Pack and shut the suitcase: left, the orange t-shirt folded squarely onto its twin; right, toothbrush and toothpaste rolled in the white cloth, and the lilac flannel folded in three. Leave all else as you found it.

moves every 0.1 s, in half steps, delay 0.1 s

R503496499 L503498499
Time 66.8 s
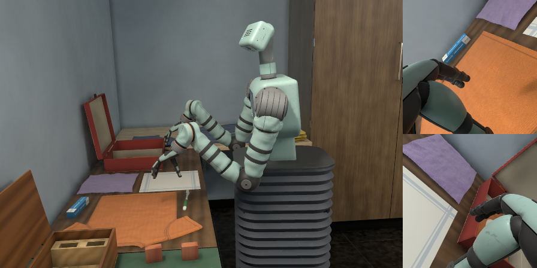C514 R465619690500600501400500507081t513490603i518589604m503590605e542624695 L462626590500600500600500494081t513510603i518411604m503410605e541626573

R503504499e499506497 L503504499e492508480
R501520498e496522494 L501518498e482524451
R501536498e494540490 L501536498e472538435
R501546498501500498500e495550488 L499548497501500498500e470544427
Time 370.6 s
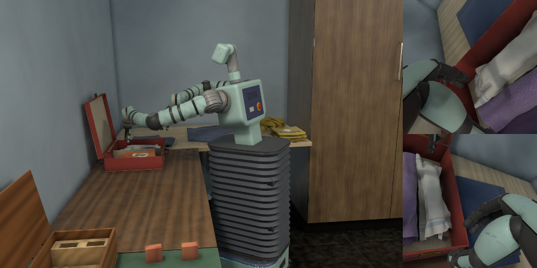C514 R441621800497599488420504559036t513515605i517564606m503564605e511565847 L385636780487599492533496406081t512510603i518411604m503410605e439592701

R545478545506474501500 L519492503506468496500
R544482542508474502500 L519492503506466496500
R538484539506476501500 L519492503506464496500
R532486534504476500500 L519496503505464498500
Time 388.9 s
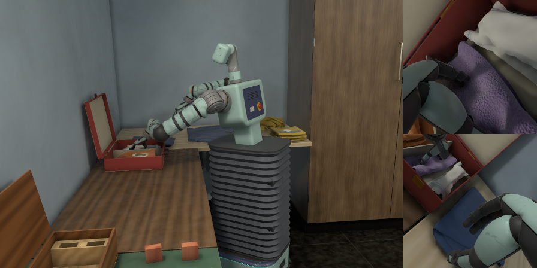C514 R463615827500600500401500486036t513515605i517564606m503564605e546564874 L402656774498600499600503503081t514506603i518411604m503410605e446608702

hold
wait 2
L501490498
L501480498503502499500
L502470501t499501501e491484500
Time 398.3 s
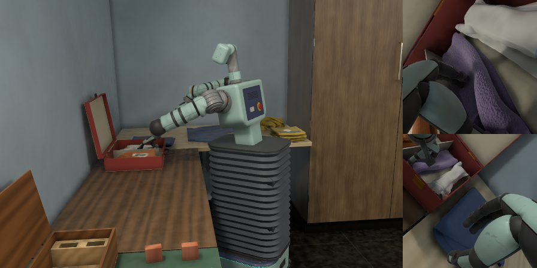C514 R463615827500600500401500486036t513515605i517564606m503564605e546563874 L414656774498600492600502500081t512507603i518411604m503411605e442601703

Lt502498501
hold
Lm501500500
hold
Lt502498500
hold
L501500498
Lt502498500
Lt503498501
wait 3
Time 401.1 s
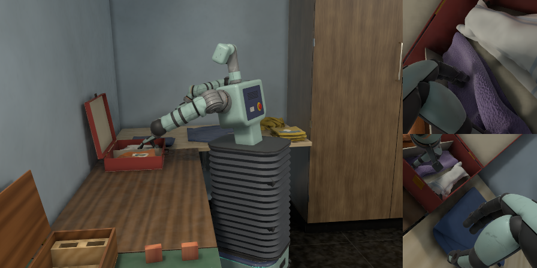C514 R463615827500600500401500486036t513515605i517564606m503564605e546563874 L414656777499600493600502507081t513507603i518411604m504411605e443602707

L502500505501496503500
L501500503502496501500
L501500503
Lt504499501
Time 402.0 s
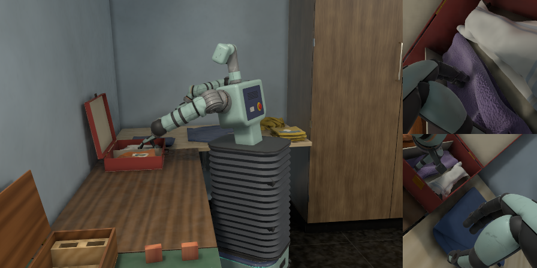C514 R463615827500600500401500486036t513515605i517564606m503564605e546563874 L414656778499600494599502510081t514506604i518411604m504411605e443602709

L504466502503498499500t500501500
L506458501504498496500t497504500
L515454501505500494500
L521456502506500492500t497503500
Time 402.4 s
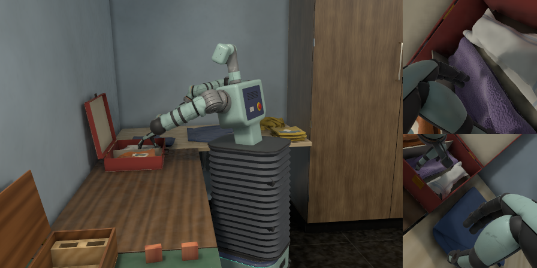C514 R463615827500600500401500486036t513515605i517564606m503564605e546563874 L415650779500600496599501511081t516507604i518411604m504411605e442600708

L521466504506500492500
L519476503504500493500
L513486502
L504494500501500498500
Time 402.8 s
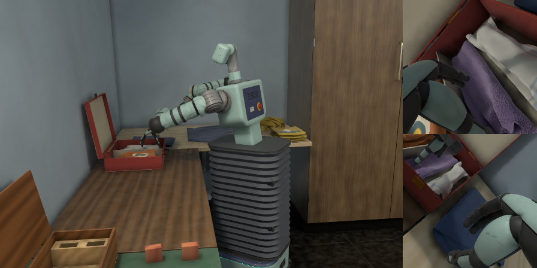C514 R463615827500600500401500486036t513515605i517564606m503564605e546563874 L419642780506600500599494511081t513511603i518411604m504411605e441597707

hold
hold
Lt500493501i500509501m500506500
L504498497499500502500t500488501i500515501m500512500
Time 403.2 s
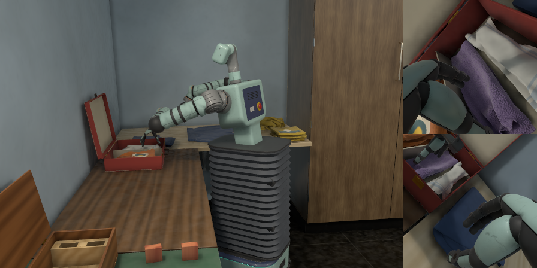C514 R463615827500600500401500486036t513515605i517564606m503564605e546563874 L419642780506600500599494511081t513510603i518411604m504411605e441597707

L504498497498502504500t500487501i500515501m500512500
L504498497i500512500m500512500
L504498497500502504500t500494499i500512500m500512500
L506500496500504504500t500497498i500511500m500512500
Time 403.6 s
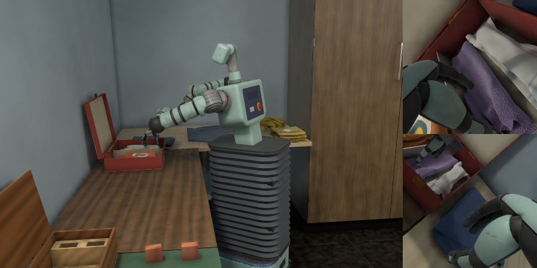C514 R463615827500600500401500486036t513515605i517564606m503564605e546563874 L420642780504600499599496510055t513496605i517430605m504427605e441597707

L506502496498504504500t500492499i500505500m500511500
L506502496498502504500t500489500i500504500m500505500
L508502497498502504500t500498500i500501500m499500500
L508504497498502504500t500493500i500507499m500502500
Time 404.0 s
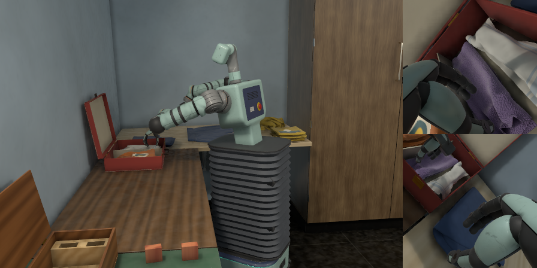C514 R463615827500600500401500486036t513515605i517564606m503564605e546563874 L421643779501600498600499507038t513488605i517437605m504436605e441598707

L508504497498502504500t500499500i500501500m500502500
L508506497498502504500t500495500
L508506497498502504500t500493499i500503499m500503499
L507506499498502504500t501482496i500511497m500506498
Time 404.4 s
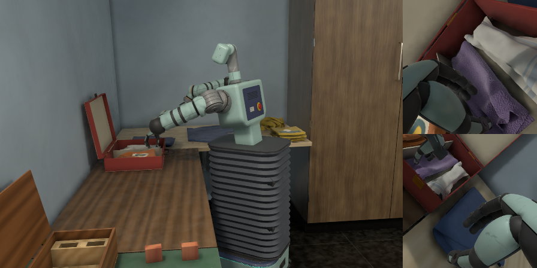C514 R463615827500600500401500486036t513515605i517564606m503564605e546563874 L422645779498600497600502506032t513484604i517439605m504438605e442599707

L507506499t500498500i500501500m500501500
L505504498499500502500t500504501i500495501m500498501
L504504497
L504506497
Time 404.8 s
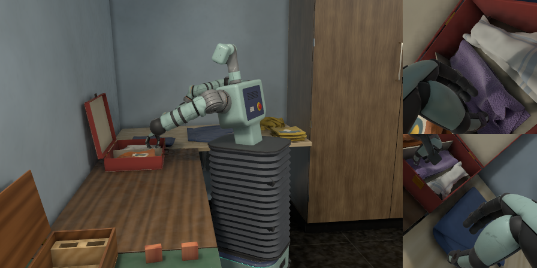C514 R463615827500600500401500486036t513515605i517564606m503564605e546563874 L423647779497600496600503505028t513480604i517441605m504439605e442600707

L503510499
L504512500
L505516498
L505516498e502502501
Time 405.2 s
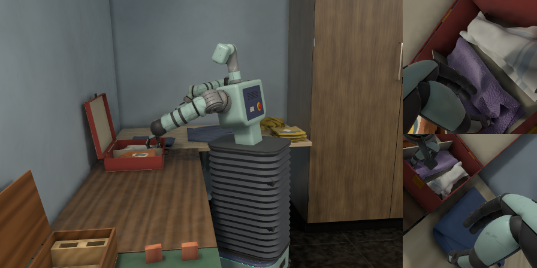C514 R463615827500600500401500486036t513515605i517564606m503564605e546563874 L423650779497600496600503505032t513483605i517438605m504438605e443602707

L505516498
L504514500
L503510499
L503506499
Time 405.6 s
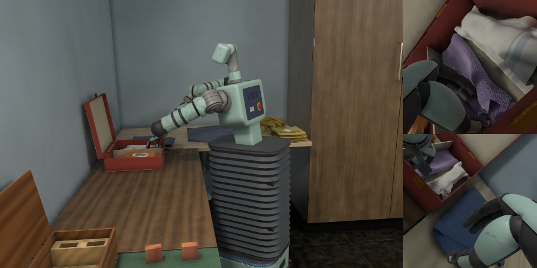C514 R463615827500600500401500486036t513515605i517564606m503564605e546563874 L424654779496600496600504505032t513483605i517439605m504438605e443603707

L503504499
hold
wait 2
Lt500494500i500504500m500505500
L504498497
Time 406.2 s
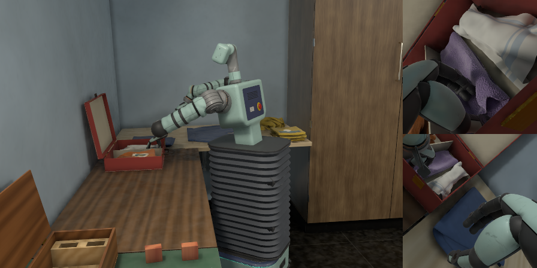C514 R463615827500600500401500486036t513515605i517564606m503564605e546563874 L424655779497600496600503505032t513483605i517438605m504438605e444603707

Lt500494500i500504500m500505500
Lt500495500i500504500m500505500
Lt500495500i500504500m500505500
Li500504500m500505500
